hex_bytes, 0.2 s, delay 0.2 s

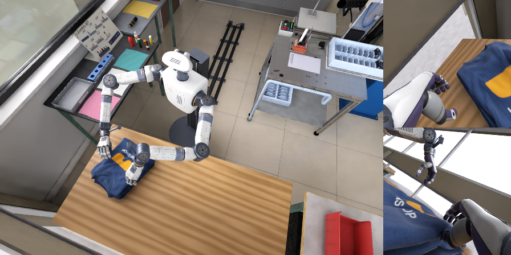R -554 1227 447, 20 59 -78, 15 -80 -58, 27, tips 15 27 124, 21 68 125, 4 69 125, -13 67 122, -28 69 109. L -336 1130 294, -1 100 0, 65 0 76, 50, tips 14 -14 124, 21 -79 125, 4 -79 125, -13 -80 121, -28 -81 110. Base. Camera 1333, -1 88 48, 100 1 0

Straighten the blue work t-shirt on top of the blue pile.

8017F77F2800800800C098008008008008008008008008008007F08008007E68038008008008008008007A1800800800800800800800800800800800800800800800800800800
